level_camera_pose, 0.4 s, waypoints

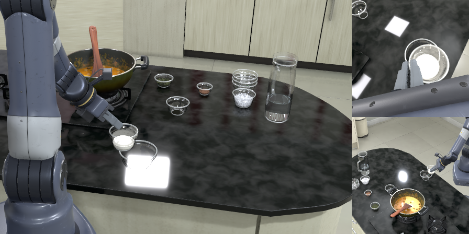R -132 737 1258, 58 76 29, 56 -11 -82, 5. Camera 861, 2 49 87, 100 -4 0
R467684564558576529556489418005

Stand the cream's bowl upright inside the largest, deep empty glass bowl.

R475689568559576529556488418000
